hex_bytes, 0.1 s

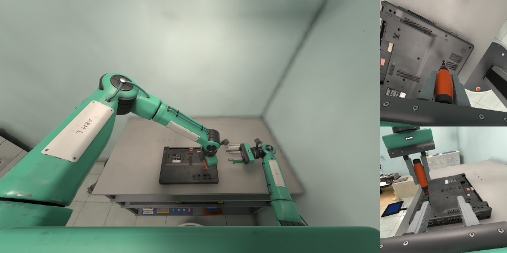R 226 641 390, -99 12 -1, -1 0 100, 50. L 88 629 327, 0 100 0, 27 0 -96, 26. Base. Head 0 46. Camera 760, 0 72 69, 100 0 0

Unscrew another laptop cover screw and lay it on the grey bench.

8008008008008008008BD801803834800800800FFF800800800800800
